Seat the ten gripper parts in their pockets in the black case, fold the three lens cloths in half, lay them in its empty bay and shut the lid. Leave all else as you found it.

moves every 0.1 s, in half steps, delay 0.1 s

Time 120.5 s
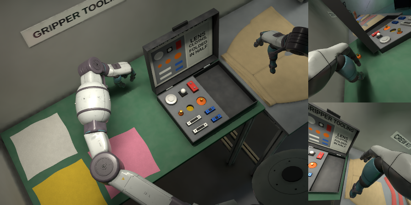C561 R605791461500600500472500596119t521486652i530630654m506630655e714786412 L457850476513599508417515446013t522466654i523418655m509446593e449813354

L565508560503502500500
L573506556503502500500e537500547
L578506553e535494542
L580508551
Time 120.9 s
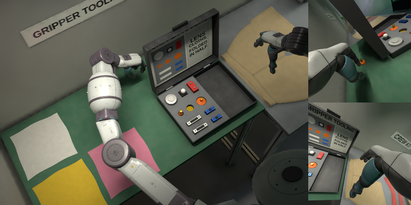C561 R605791460500600500472500596119t521486652i530630654m506630655e714786413 L470851487514599509416517448013t522466654i523418655m509446593e458813365

L575512548501500498500
L557514538
L536512525
L517506511
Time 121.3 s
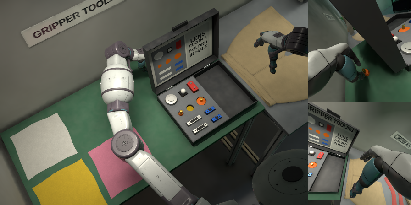C561 R605791461500600500472500596119t521486652i530630654m506630655e714786413 L484854496515599509416517448013t522466654i523418655m509446593e464815372

hold
hold
hold
hold
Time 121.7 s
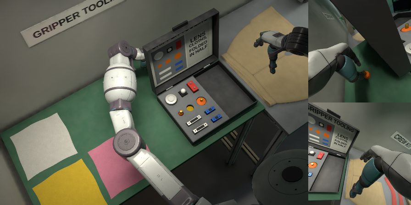C561 R605791460500600500472500596119t521486652i530630654m506630655e714786412 L485854497515598509416517448013t522466654i523418655m509446593e464815372

L500508500
L500518500
L500530500
L500534500
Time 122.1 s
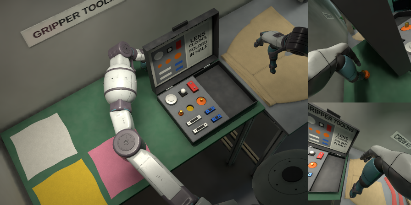C561 R605791460500600500472500596119t521486652i530630654m506630655e714786412 L485858497515598509416517448013t522466654i523418655m509446593e464817372

L498530499e497508497
L498520499
hold
L501504498
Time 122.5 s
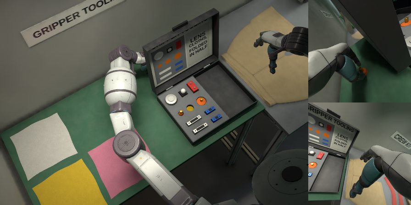C561 R605791460500600500472500596119t521486652i530630654m506630655e714786413 L485862496515598509416518448013t522466654i523418655m509446593e464818371

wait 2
Lt500497500i500502500
Lt499494500i500505500
Lt499494500
Lt500494500i501505500
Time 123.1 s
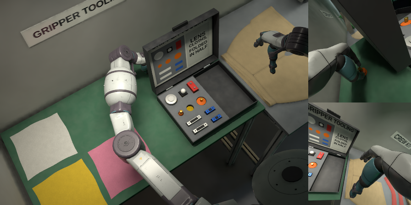C561 R605791461500600500472500596119t521486652i530630654m506630655e714786413 L485862496515598509416518448008t521462654i523421655m509446593e464818371

Lt500494500i501505500
Lt500494500i501505500
Lt500497500i500505500
Lt500497499i500503499
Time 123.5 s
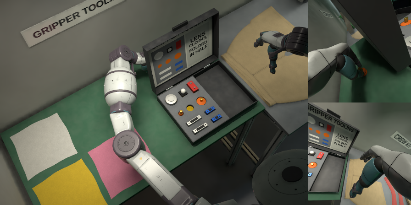C561 R605791461500600500472500596119t521486652i530630654m506630655e714786413 L485862496515598509416518448001t521457654i524425655m509446593e464818371

Lt501493497i501506497m500500497
Lt501490497i501508497m500501496
Lt501491497
Li501508498m500500496
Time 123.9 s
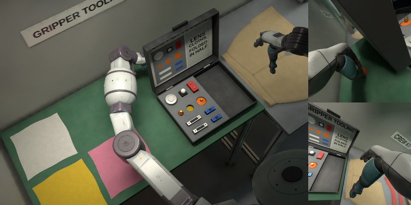C561 R605791461500600500472500596119t521486652i530630654m506630655e714786413 L485862496515598509416518448000t521456653i524426655m509447590e464818371

Lm500500496
Lm500500496
Lm500500496
L500496500
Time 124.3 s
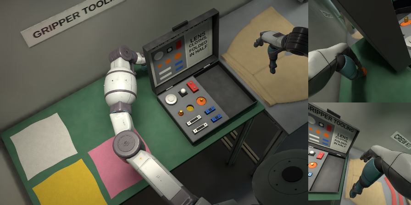C561 R605791461500600500472500596119t521486652i530630654m506630655e714786413 L485862496515598509416518448000t521456653i524427655m509447585e464818371

L500482500m500500496
L493466496
L466466479m500499497
L435478459
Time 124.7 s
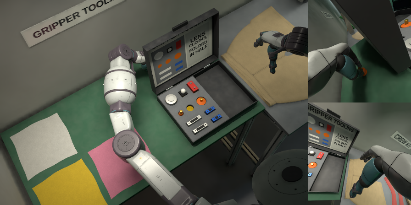C561 R606791461500600500472500596119t521486652i530630654m506630655e714786413 L483857495515598509416517449000t521456653i524427655m509446581e463816370

L417484446e456490453
L419486444500498500500m500499498
L424484444
L430486443498496499500
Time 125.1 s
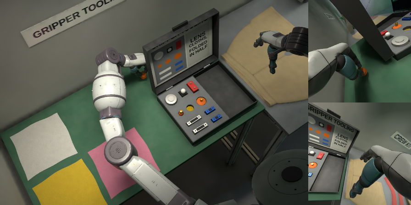C561 R605791460500600500472500596119t521486652i530630654m506630655e714786413 L466854484514598510417517447000t521456653i524427655m509445578e453815359

L438484440498494499500
L446484436500492500500e453492429
L457484427500488500500e446488412
L466482416498486499500
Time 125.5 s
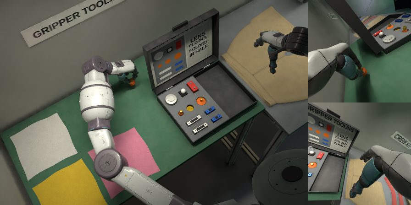C561 R605791461500600500472500596119t521486652i530630654m506630655e714786412 L455851472514598511419517444000t521456653i524427655m509445578e443814344

L478482408498484499500
L489482407500482500500
L505482413500480500500
L521482419500480497500e469490398
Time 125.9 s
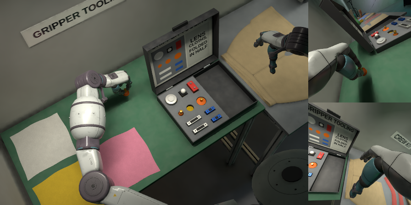C561 R605791461500600500472500596119t521486652i530630654m506630655e714786413 L451847454511599512427517434000t521456653i524427655m509445578e433814320

L542484425500480497500e476486401
L559484430500480497500
L574486434498480499500
L582484441498480499500
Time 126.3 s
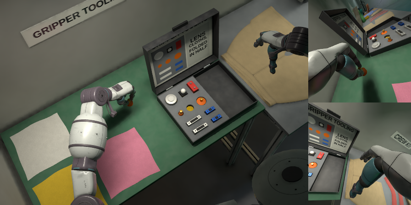C561 R605791460500600500472500596119t521486652i530630654m506630655e714786412 L461844438510599514438517423000t521456653i524427655m509445578e429812300

L585486452501480498500
L585488462501480498500
L583492476500480497500e498490480
L580494489498480499500e500488500
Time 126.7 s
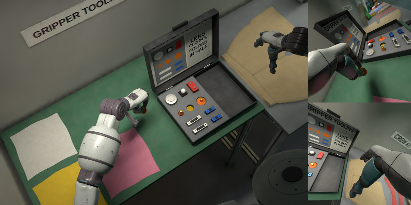C561 R605791460500600500472500596119t521486652i530630654m506630655e714786413 L478841429508599515450517415000t521456653i524427655m509445578e428810292

L582496499500482500500e501490517
L587496505500482500500e503488531
L593498508500484500500
L595498512500484500500
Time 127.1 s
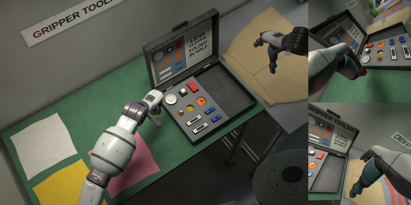C561 R605791460500600500472500596119t521486652i530630654m506630655e714785412 L496840429506599516463517409000t521456653i524427655m509445578e429808298

L595500515500482500500
L593500521501482498500e513490574
L593502529501486498500e520488588
L590508536500488500500e524486593
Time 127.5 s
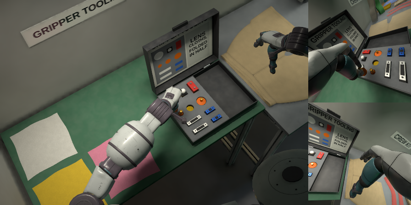C561 R605791461500600500472500596119t521486652i530630654m506630655e714786413 L515840432505599517474517405000t521456653i524427655m509445578e432806314

L576520538502490501500
L554532532502492501500
L527540518
L509542505
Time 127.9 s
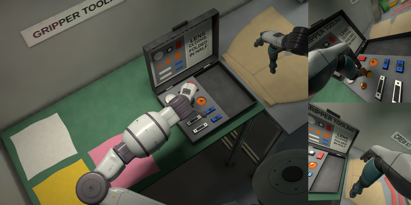C561 R606791461500600500472500596119t521486652i530630654m506630655e714786413 L530846440503599517480517403000t521456653i524427655m509445578e436807328

L498528499
L498510499
hold
hold
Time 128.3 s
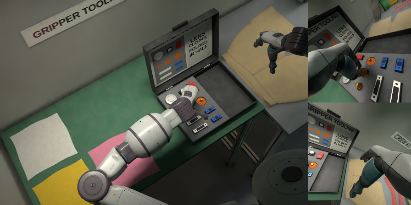C561 R605791460500600500472500596119t521486652i530630654m506630655e714786413 L530850440503598517480518404000t521456653i524427655m509445578e436809328

hold
hold
hold
L501504498502500501500
L504508495503500503500
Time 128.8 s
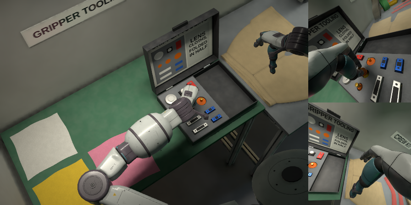C561 R605791461500600500472500596119t521486652i530630654m506630655e714786413 L530850440503598518480518404000t521456653i524427655m509445578e436809328

L504512495503500503500
L500512497
L498512499
L500512500
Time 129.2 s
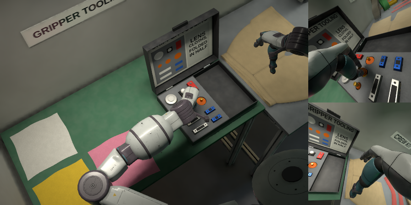C561 R605791461500600500472500596119t521486652i530630654m506630655e714786413 L530853439502598519480519404000t521456653i524427655m509445578e436810327

L502512501
L500512500
L500512500
L500510500
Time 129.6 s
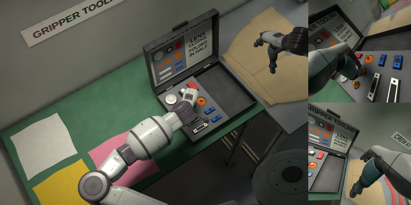C561 R605791461500600500472500596119t521486652i530630654m506630655e714786413 L530855439502598519480519404000t521456653i524427655m509445578e436812327

hold
L500502500
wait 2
Lt501495499i501505499
Lt500499500i500501500
Lt500501500i500499500
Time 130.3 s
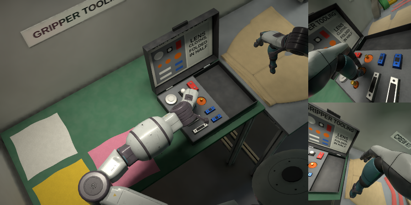C561 R605791461500600500472500596119t521486652i530630654m506630655e714786413 L530856439502598519480519404001t521457653i524426655m509445578e436812327

hold
Lt500501500i500499500
Li500499500
Lt500504500i499496500
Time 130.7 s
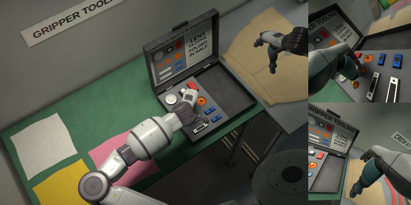C561 R605791461500600500472500596119t521486652i530630654m506630655e714786413 L530856439502598519480519404003t521458654i524425655m509445578e436812327

Lt500507500i499493500m500501505
hold
Li500497500m500501510
Lm500500505
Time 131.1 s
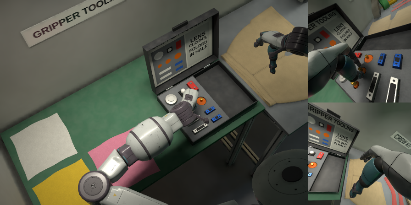C561 R605791461500600500472500596119t521486652i530630654m506630655e714786413 L530856439502598519480519404012t521465654i523418655m509446584e436812327

Lm500500503
Lm500500503
Lm499499504
Lm500500503
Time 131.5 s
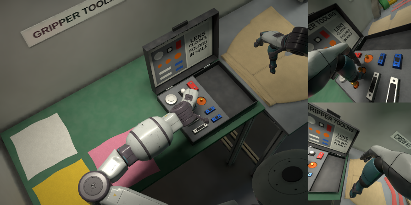C561 R605791461500600500472500596119t521486652i530630654m506630655e714786413 L530856439502598519480519404013t521465654i523418655m509446590e436812327

Lm500500503
hold
L500494500
L500478500e502484501
L498460499500502500500e501474498
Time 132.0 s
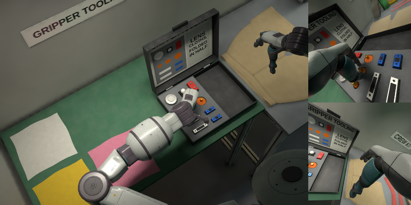C561 R605791461500600500472500596119t521486652i530630654m506630655e714786413 L530853439502598519480519404013t521465654i523418655m509446592e436811327

L494446498497504500500
L484442494494508500500
L465444489493514499500
L450454484491514498500
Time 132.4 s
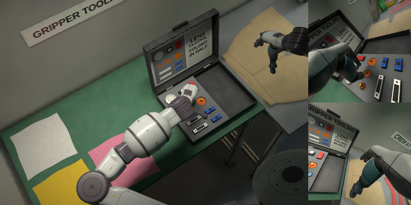C561 R605791461500600500472500596119t521486652i530630654m506630655e714786412 L525841437503599515473515405013t521465654i523418655m509446592e435806324

L450466484493512499500
L461482488494508500500
L481492495
hold
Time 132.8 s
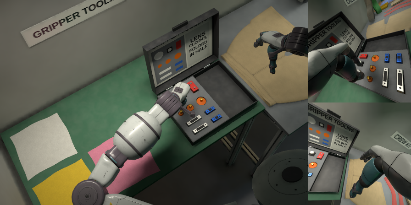C561 R605791460500600500472500596119t521486652i530630654m506630655e714786412 L519838435504599512468513406013t521465654i523418655m509446592e433805318

hold
hold
Lm500500501
L498500499t500508501i500491501m499499505
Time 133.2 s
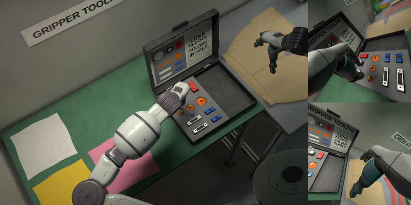C561 R605791461500600500472500596119t521486652i530630654m506630655e714786412 L519838435504599512469512406013t521465654i523418655m509446592e433805318

Lt500523502i499474502m498490532
Lt500539500i502467501m497459555
Lt501539497i503464497m497433552
Li507477496m499441528
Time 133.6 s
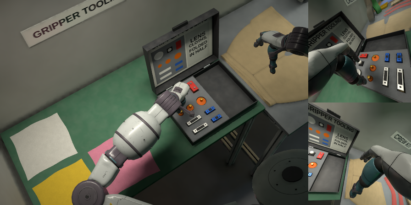C561 R605791461500600500472500596119t521486652i530630654m506630655e714786412 L519838435504599512469512406084t521500655i525383656m506410648e433805318

Lt500513497i505487497m500467508
Lm501483500
hold
Lm500494499
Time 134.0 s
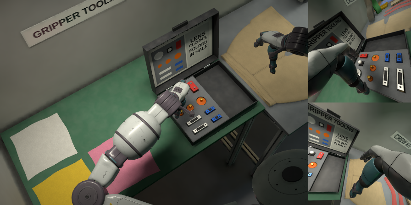C561 R605791461500600500472500596119t521486652i530630654m506630655e714786412 L519838435504599512469512406119t521513652i529370653m506370655e433805318

hold
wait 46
L480500493499506502500t500492502i500506501m500502500e496496483
L455500485497512500500t500488502i500509501m500506500e491500464
L431500476496518502500t500486501i500511501m500509500e485504443
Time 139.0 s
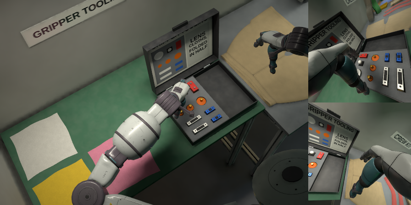C561 R606791461500600500472500596119t521486652i530630654m506630655e714786413 L515838434503599511465511407113t521507653i529376654m506372654e432805314

L418502470495522503500t500488500i500510500m500510500
L415502468495524503500t500490500i500511500m500510500
L415504467493524502500t500490500i500511500m500511500
L416504466493524502500t500489500i500511500m500511500
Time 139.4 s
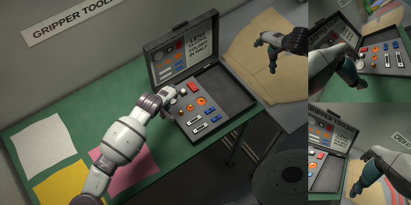C561 R605791460500600500472500596119t521486652i530630654m506630655e714786413 L500838428503600508451508413088t521494653i529388655m506383654e429807302

L416504466493524502500t500489500i500511500m500511500
L417504464495524503500t500491500i500511500m500511500e497502466
L417506464493524505500t500498500i500505500m500511500e497498469
L417506464492524504500t500499500i500504500m500505500
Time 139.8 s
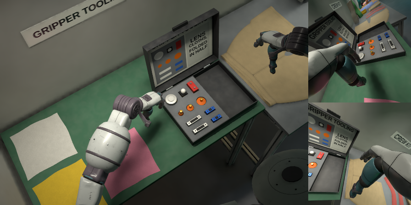C561 R605791460500600500472500596119t521486652i530630654m506630655e714786412 L480839419501600503435503424060t521482653i529403655m506399655e428808294

L419508463493524502500t500498500m500505500
L413510461496520502500t500498500i500503500m500500499
L407512453496518502500t500501500i501501500m500501500
L403512447497516500500t501500500
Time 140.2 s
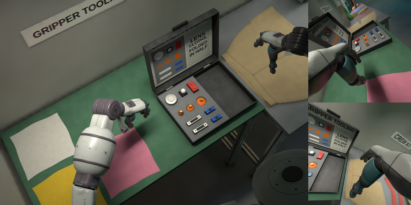C561 R605791461500600500472500596119t521486652i530630654m506630655e714786413 L462841411500600501424501435057t521481653i530405655m506402654e428810287

L403518444499516502500t500496500i500502500m500502501
L410524448499516502500t500499500i500499500m500501500e500500466
L424528457497518500500t500499500m500501500e501498477
L451536472497516500500
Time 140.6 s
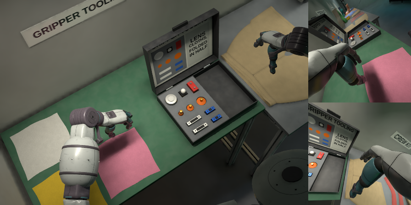C561 R605791460500600500472500596119t521486652i530630654m506630655e714786412 L443846400501600501417501445055t521480653i530405655m506404655e428811279

L473546485499512502500
L490550494497506503500
L496546499
L500528500
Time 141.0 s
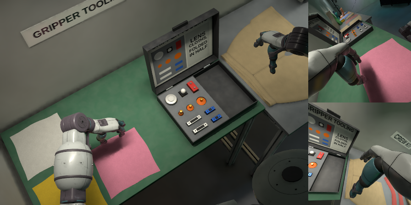C561 R605791461500600500472500596119t521486652i530630654m506630655e714786412 L440854398500600500414500449055t521480653i530404655m506404655e428812278

hold
hold
hold
hold
